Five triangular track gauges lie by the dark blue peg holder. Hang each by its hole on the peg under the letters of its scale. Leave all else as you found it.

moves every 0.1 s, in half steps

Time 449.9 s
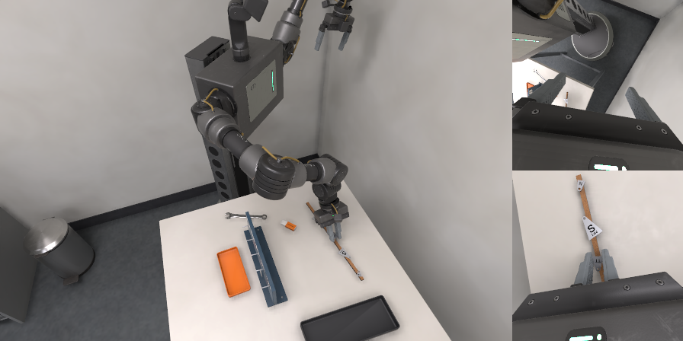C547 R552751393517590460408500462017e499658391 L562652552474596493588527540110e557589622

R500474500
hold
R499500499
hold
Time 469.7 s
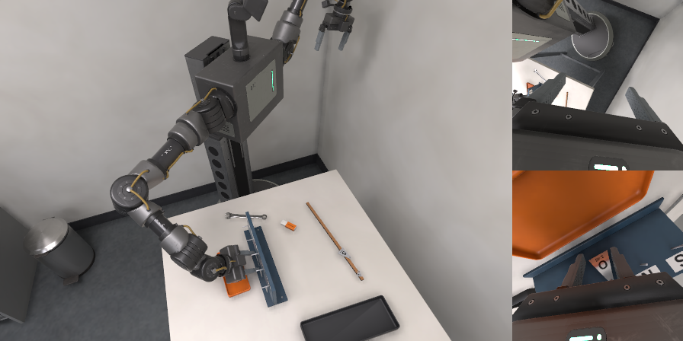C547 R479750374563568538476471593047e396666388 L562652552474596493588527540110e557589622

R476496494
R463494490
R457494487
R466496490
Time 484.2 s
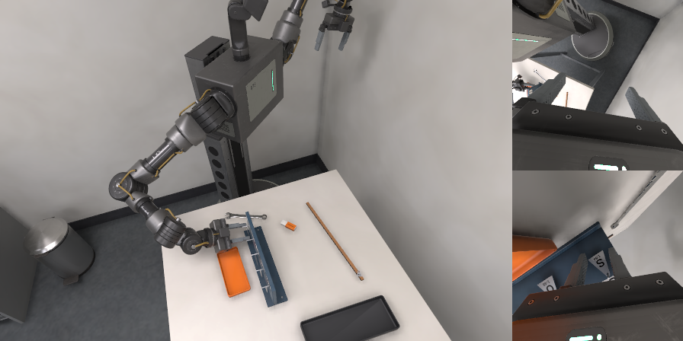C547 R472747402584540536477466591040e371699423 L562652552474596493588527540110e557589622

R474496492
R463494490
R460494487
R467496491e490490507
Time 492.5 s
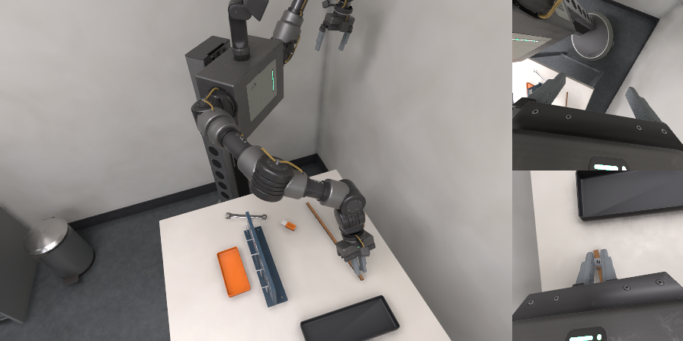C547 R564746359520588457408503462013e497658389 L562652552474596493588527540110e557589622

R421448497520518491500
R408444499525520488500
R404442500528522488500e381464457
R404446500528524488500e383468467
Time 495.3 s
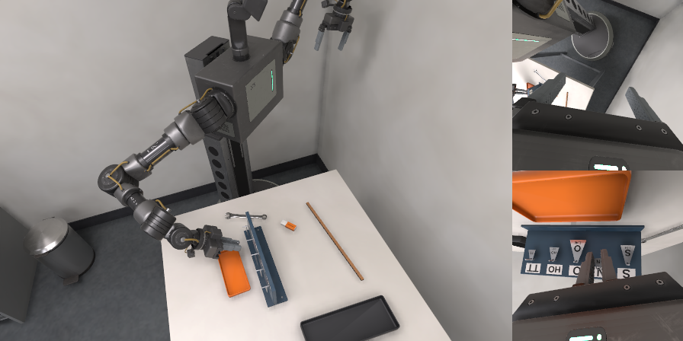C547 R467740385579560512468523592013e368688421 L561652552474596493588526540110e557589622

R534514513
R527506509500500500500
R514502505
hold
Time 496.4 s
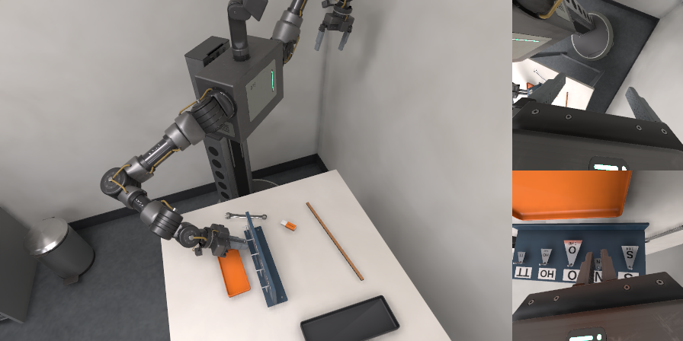C547 R471742386579560512468523592013e370690419 L562652552474596493588527540110e557589622

R500500500503504503500
R499500501506508505500
R497500500506508505500
R497500500504506504500
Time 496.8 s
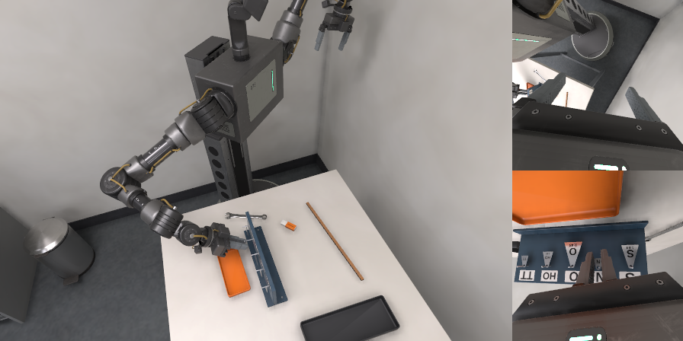C547 R471742386578562511472519594013e370690419 L562652552474596493588527540110e557589622

R499500501503504503500
R500500500
hold
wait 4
R504498501499500501500
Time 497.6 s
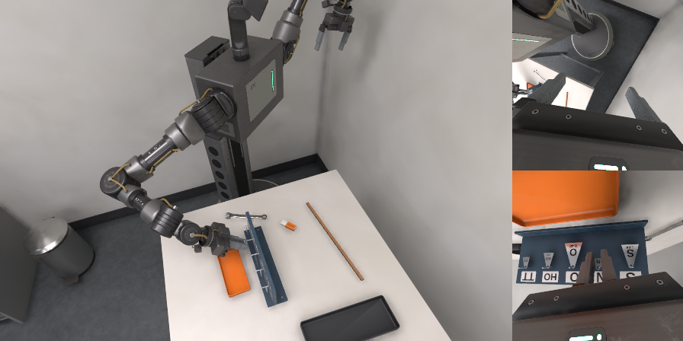C547 R471742386577562510473517595013e370690419 L562652552474596493588527540110e557589622

R510498504
R511500505
R510502504e504510498
R513502504
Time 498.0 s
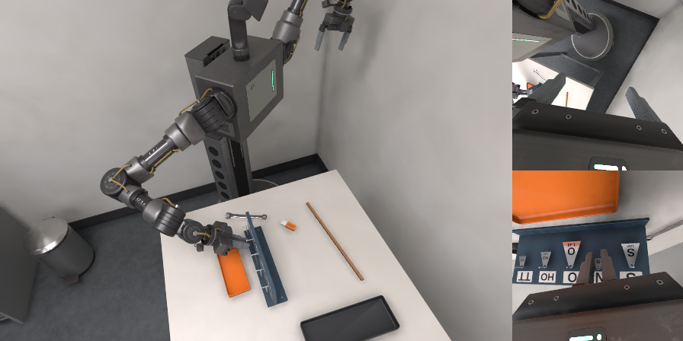C547 R473742387577563510473518595013e370690418 L562652552474596493588527540110e557589622

R516502504
R514502505
R513502504
hold
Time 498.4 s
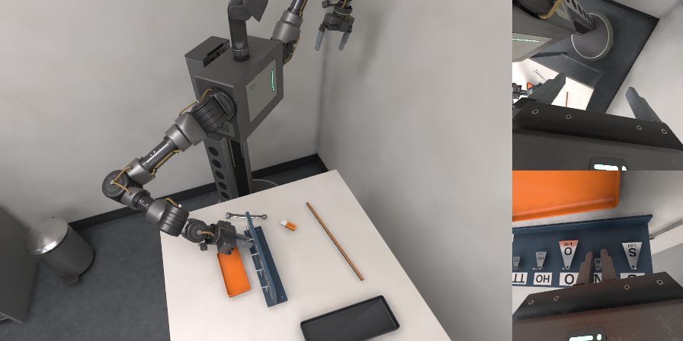C547 R476743388577563510473518595013e372691416 L562652552474596493588527540110e557589622

R503500500499500499500
hold
hold
R499498501500500500510
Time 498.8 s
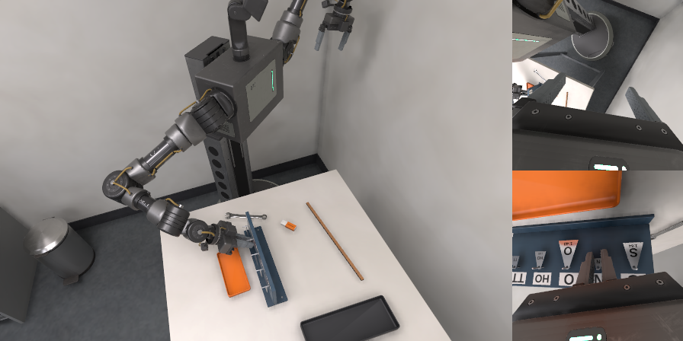C547 R476743388577563510473518595013e372691416 L562652552474596493588526540110e557589622

hold
R500500500
hold
R496498499
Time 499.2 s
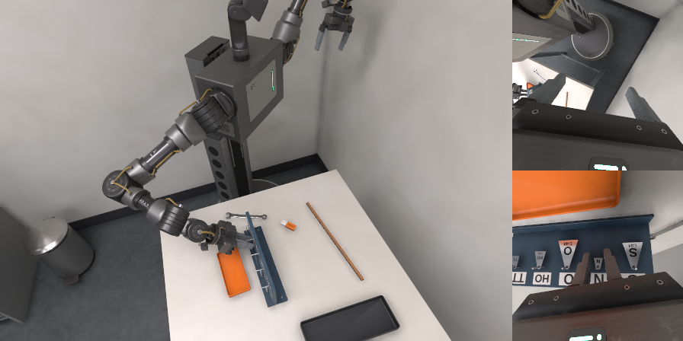C547 R476743388577563510473518595023e372691417 L562652552474596493588527540110e557589622

R476494494
R453488486
R434476482
R426464480e474478531
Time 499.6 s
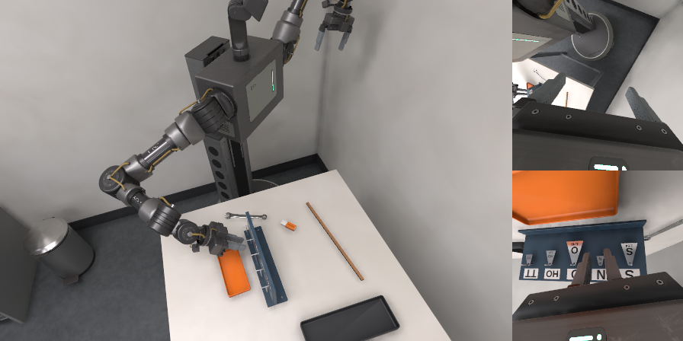C547 R467740385577563509473519595023e368688421 L562652552474596494588527540110e557589622

R433462481e480480525
R449470485
R473484491
hold
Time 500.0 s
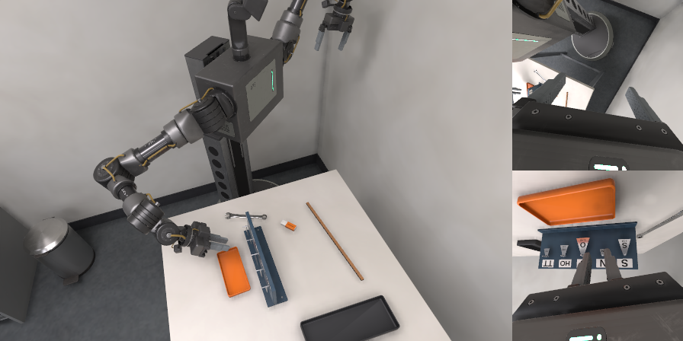C547 R456733382577563509473519595023e364685425 L562652552474596493588527540110e557589622

hold
R500500500
hold
hold
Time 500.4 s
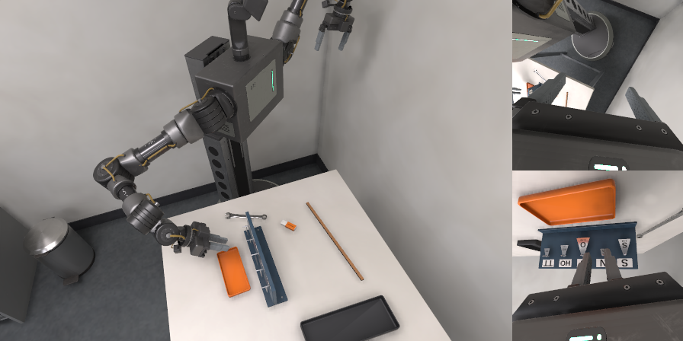C547 R456733382577563510473518595023e364684425 L562652552474596493588527540110e557589622

hold
hold
hold
hold
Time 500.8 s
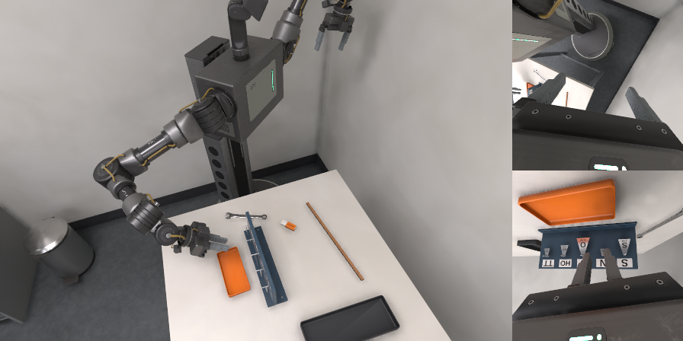C547 R456733382577563510473518595023e364684425 L562652552474596493588527540110e557589622

hold
hold
hold
hold
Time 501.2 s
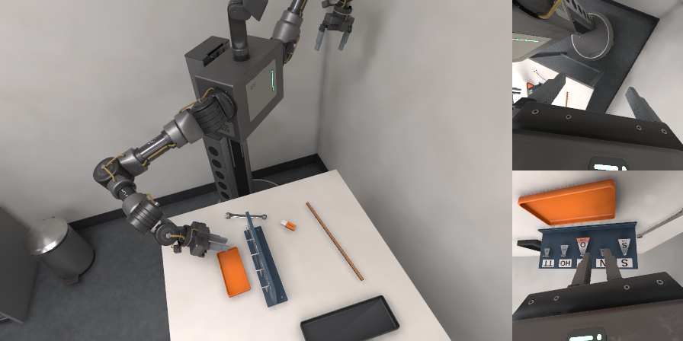C547 R456733382577563510473518595023e364684425 L562652552474596493588527540110e557589622

hold
hold
hold
hold
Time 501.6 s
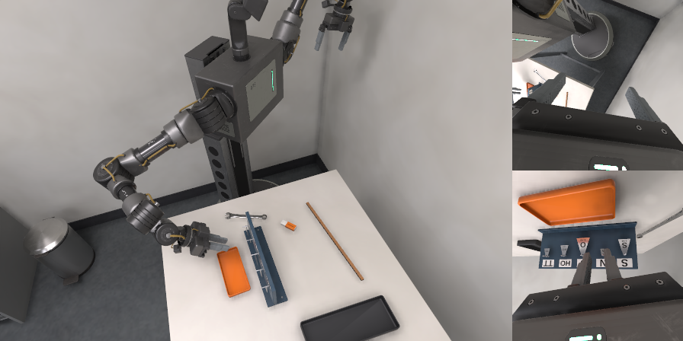C547 R456733382577563510473518595023e364684425 L562652552474596493588527540110e557589622

done
